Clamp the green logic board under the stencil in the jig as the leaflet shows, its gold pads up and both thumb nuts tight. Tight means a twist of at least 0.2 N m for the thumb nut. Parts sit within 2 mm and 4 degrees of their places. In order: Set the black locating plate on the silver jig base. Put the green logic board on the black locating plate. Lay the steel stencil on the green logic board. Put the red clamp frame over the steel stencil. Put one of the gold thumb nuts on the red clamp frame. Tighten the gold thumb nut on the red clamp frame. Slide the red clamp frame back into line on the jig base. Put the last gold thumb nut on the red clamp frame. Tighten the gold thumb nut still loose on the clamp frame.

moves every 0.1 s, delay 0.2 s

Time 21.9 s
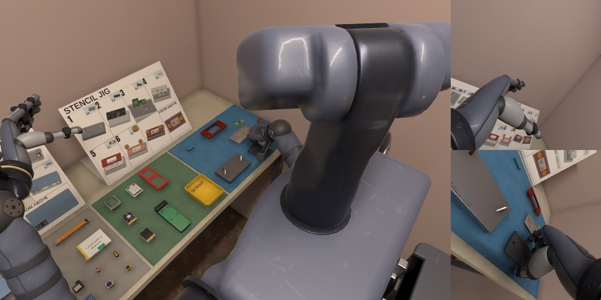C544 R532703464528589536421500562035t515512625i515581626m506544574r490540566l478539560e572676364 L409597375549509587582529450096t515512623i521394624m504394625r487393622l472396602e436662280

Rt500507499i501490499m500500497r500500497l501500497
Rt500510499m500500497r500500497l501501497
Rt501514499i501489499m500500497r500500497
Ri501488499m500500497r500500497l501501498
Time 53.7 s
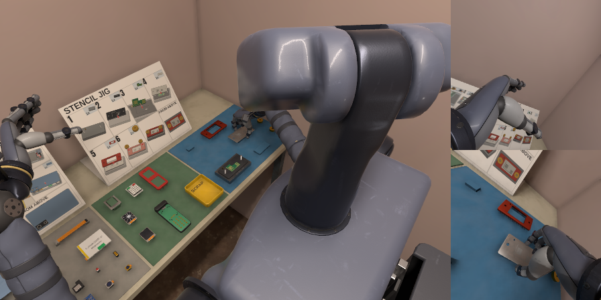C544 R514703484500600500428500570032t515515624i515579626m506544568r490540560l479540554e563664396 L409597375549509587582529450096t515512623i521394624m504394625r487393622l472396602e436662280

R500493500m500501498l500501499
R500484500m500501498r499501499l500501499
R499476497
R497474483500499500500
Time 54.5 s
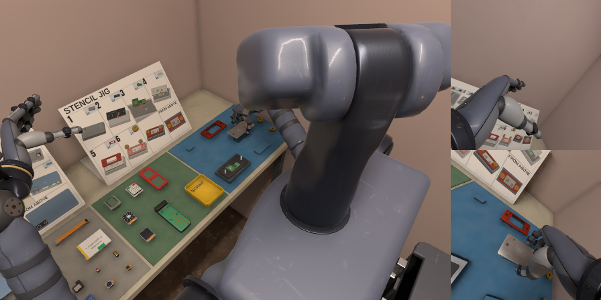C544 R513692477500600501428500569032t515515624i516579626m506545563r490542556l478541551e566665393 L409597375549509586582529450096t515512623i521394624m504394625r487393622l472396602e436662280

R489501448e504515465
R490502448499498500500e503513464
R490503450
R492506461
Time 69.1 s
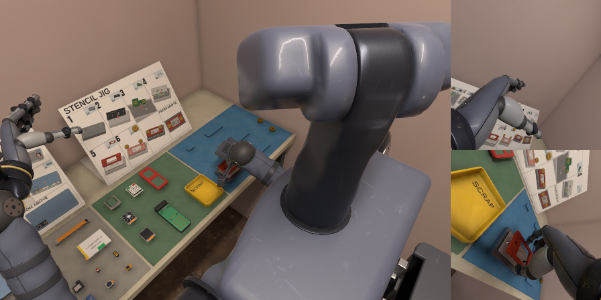C544 R504695434533586539425500566032t516515625i515579625m506545562r490542556l478542551e573676363 L409597375549509587582529450096t515512623i521394624m504394625r487393622l472396602e436662280

hold
hold
R500498500
R500496500
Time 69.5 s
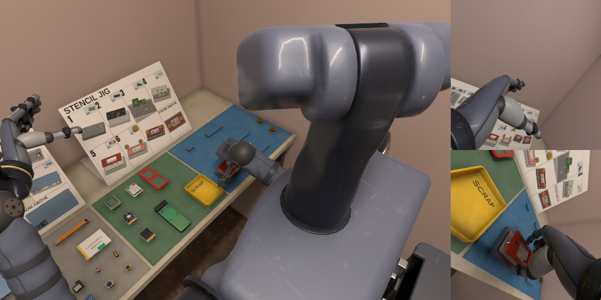C544 R504695434533586539425500566032t516515625i515579625m506545562r490542556l478542551e573676363 L409597375549509587582529450096t515512623i521394624m504394625r487393622l472396602e436662280

R500496500
hold
hold
R500500500
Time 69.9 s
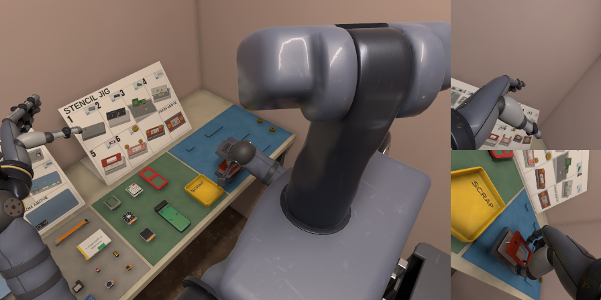C544 R504694434534586539425500566032t516515625i515579625m506545562r490542556l478542551e573676363 L409597375549509587582529450096t515512623i521394624m504394625r487393622l472396602e436662280

R500501500
R500502500
R500502500
R500502500
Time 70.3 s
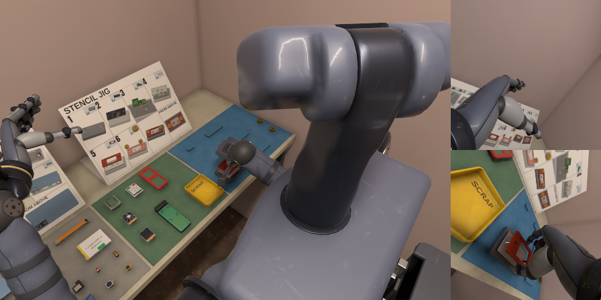C544 R504695435534586539425500566032t516515625i515579625m506545562r490542556l478542551e573676363 L409597375549509587582529450096t515512623i521394624m504394625r487393622l472396602e436662280

hold
hold
hold
R500501500
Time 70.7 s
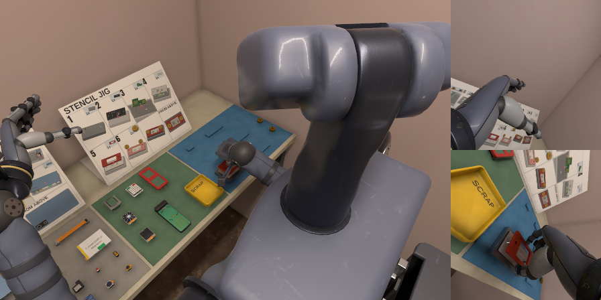C544 R504695435533586539425500566032t516515625i515579625m506545562r490542556l478542551e573676363 L409597375549509587582529450096t515512623i521394624m504394625r487393622l472396602e436662280

R500503500
R500504500
R500505500
R500505500
R500505500
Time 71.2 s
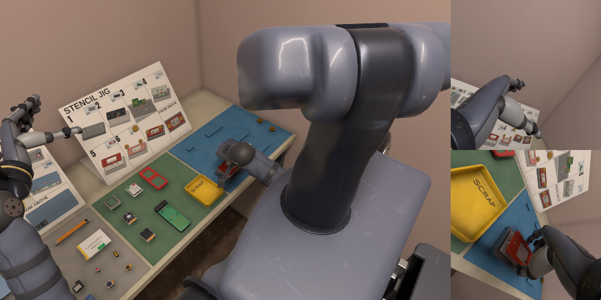C544 R504697435534586539425500566032t516515625i515579625m506545562r490542556l478542551e573676363 L409597375549509587582529450096t515512623i521394624m504394625r487393622l472396602e436662280

R500504500
R500503500
hold
hold
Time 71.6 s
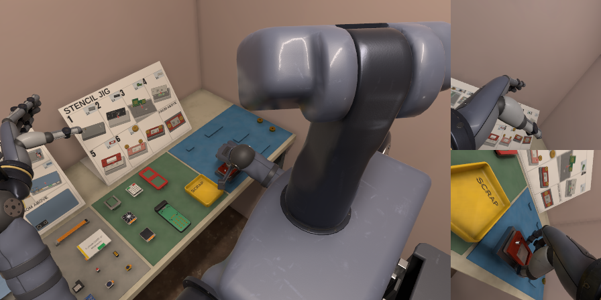C544 R504699435534586539425500566032t516515625i515579625m506545562r490542556l478542551e574676362 L409597375549509587582529450096t515512623i521394624m504394625r487393622l472396602e436662280

Rt501509499i501491499
Rt500503500i500497500
Rt500499500i500501500
Rt500498500i500502500
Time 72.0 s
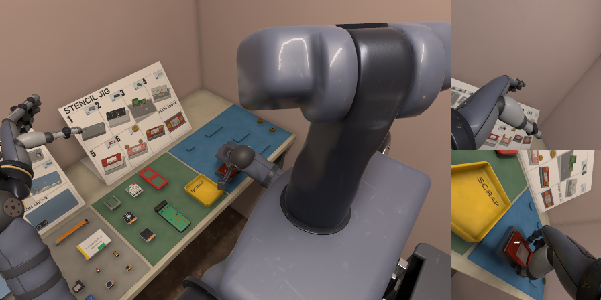C544 R504699435534586539425500566032t515515625i515579625m506545562r490542556l478542551e574676362 L409597375549509587582529450096t515512623i521394624m504394625r487393622l472396602e436662280

Rt500497500i500503500
Rt500496500i500504500
Rt500493500i500506500m500499505r500499502l500498504
Ri500504500m500499506r500498506l500499503
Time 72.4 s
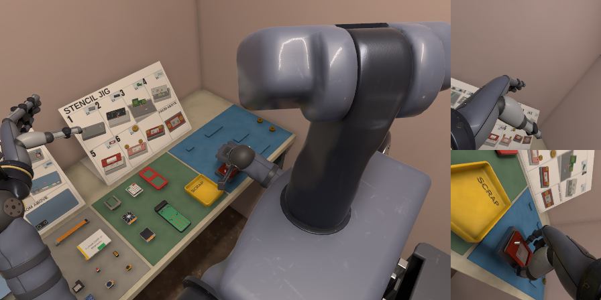C544 R504699435534586539425500566037t515512625i515582626m506545562r490542556l478542551e574676362 L409597375549509587582529450096t515512623i521394624m504394625r487393622l472396602e436662280

Rm500501507r500500505l501498505
Rt500499500m500500506r500499503l500500503
Rm500500505r500500502l500500503
Rm500499504r500500502l500500502
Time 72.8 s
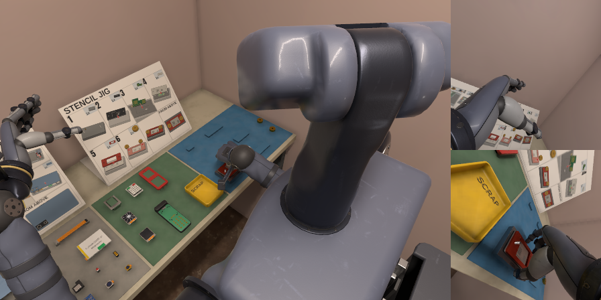C544 R504699435533586539425500566045t515506625i515587626m506544569r490541561l478540555e574676362 L409597375549509587582529450096t515512623i521394624m504394625r487393622l472396602e436662280

Rr500500502
Rr500500502
Rr500500502l501500501
R500499500r500500502
R500493500
R500486500l500499501
